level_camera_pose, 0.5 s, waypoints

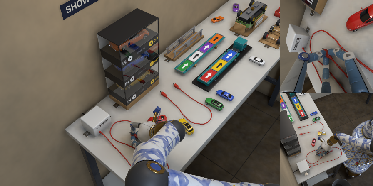R -71 936 649, -54 71 46, 54 71 -46, 9, tips 0 -10 145, 13 5 146, -12 5 146. Base. Camera 955, -4 73 68, 100 6 0
R482734412446571546554571454009t500500500i500500500m500500500 B500500500

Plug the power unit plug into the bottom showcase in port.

R482728412446571546554571454000t500511494i480491487m520491487
